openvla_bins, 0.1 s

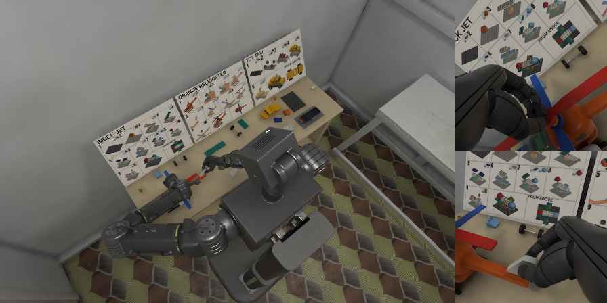R -113 92 1405, -53 70 49, -61 -71 35, 0, tips 13 29 104, 14 45 105, 6 38 53, -8 34 48, -18 34 43. L -238 155 1317, -5 45 89, 62 72 -33, 18, tips 13 -23 104, 20 -53 105, 6 -54 105, -9 -36 47, -18 -35 43. Base. Camera 1404, 2 -46 -89

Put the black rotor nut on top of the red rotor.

128 128 128 128 128 128 1 128 128 128 128 128 128 128 128 128 128 128 128 128 128 128 128 129 130 128 128 128 7 128 128 128 128 128 128 128 128 128 128 128 128 128 128 128 128 128 128
